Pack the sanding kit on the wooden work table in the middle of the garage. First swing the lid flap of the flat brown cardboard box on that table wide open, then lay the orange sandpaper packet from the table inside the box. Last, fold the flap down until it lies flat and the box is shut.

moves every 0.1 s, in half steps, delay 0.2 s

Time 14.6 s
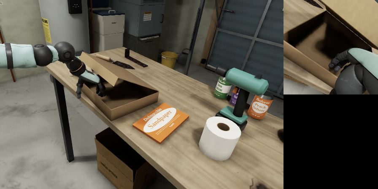C532 R449620436494600495579508560080t515500625i525596625m505594625r485597622l462595606e367558372

R487492489522500473500t500501500i500498500m500498500r500499500l501493503
R486494487521500475500t500502500i500496500m500495500r500498500l502492502
R487492489521500475500t500502500i500495500m500495500r500496500l501494501
R488492492520500472500t500507500i499491500m500492500r501492500l501496500
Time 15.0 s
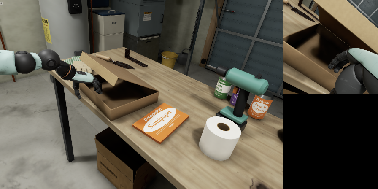C532 R447618434516598512578480560070t515505625i524590625m505590625r485591622l464587610e353556363

R488494492520500472500t500508500i500495500m500495500r500495500l501497499
R493492492522500473500t500509500i500495500m500494500r501494500l501497500
R495492493522500473500t500503500i499495500m500495500r500495500l501496500
R494492495522500473500t500504500i499492500m500493500r501492500l501495500
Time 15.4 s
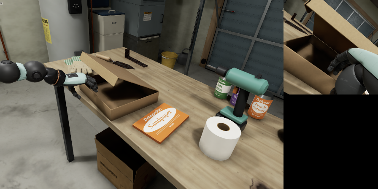C532 R446616433533591525572458555055t515513625i524583625m505583625r486584622l465581609e347555360

R495492497521500475500t500503500i500495500r500495500
R497492496518500477500t500507500i499494500m500494500r501494500l501495500
R498492499514500480500t500509500i499495500m500495500r500495500l501495500
R502492501512500484500t500511500i499492500m500493500r501493500l501493500
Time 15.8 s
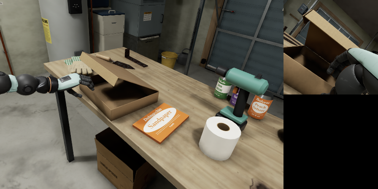C532 R445613432552576540560435546041t515519625i523574625m505575625r487576622l466576609e342554359

R505492503511500486500t500505500r501491500
R508492506511500487500t500505500i499493500m500494500r501490500l501494500
R507494508510500489500t500505500i499495500m500495500r500495500l501495500
R512496508507500490500i499494500m500495500r500495500l501495500
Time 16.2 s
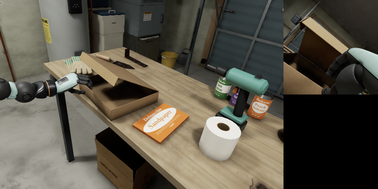C532 R446611433559567545553426541025t515528625i522567625m505568625r487567622l467569609e343554360

R514498509505500494500t500506500i499494500m500495500r500495500l501495500
R517498515504500495500t500506500i499494500m500495500r500495500l501495500
R522500519m500495500r500496500l501495500
R529506523t500507498i500496499m500498500r500498500
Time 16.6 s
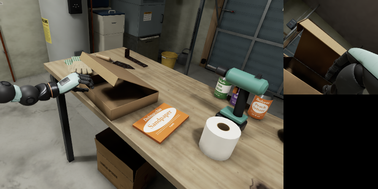C532 R449610435563560548548420537011t515534625i522559626m505562625r488559622l469562609e347555362

R532510526499500502500t500501500i500499500m500497500
R535512528498500504500t500499500
R535518528496500505500i500501500
R533522527492500507500
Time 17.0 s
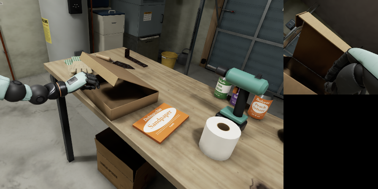C532 R456612441563561549548420537003t515539624i521556626m505557625r488557622l470558609e356557366

R532522526490500511500
R532520526489500514500
R532520526486500520500
R533518527485500522500
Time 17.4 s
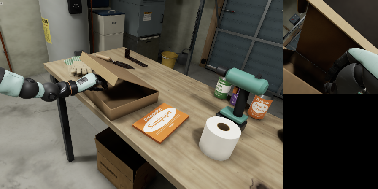C532 R463617446559567545553426541004t515538624i521556625m505556625r488557622l470558609e363558370

R537518529485500517500
R542518533489500514500
R546518538489500513500
R544516537491500509500
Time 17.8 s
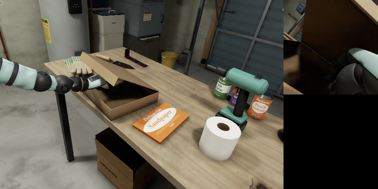C532 R470622452549579537563439548004t515538624i521556625m505556625r488557622l470558609e370558375

R536514531495500506500
R527512522
R524510518498500504500
R519508516
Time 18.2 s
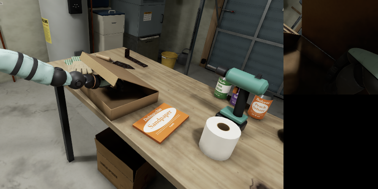C532 R480626460544584533566445551004t515538624i521556625m505556625r488557622l470558609e384555385

R514506511
R506504505
hold
R500500500
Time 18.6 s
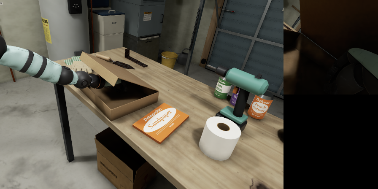C532 R483627463542584533567446551004t515538624i521556625m505556625r488557622l470558609e389553388

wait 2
R499506502501502498500
R497516501503506493500
R498518504503504493500t500496500i500504500m500504500r500504500l499503500
R501516503502502496500t500496500i500502500m500502500r500502500l500502500
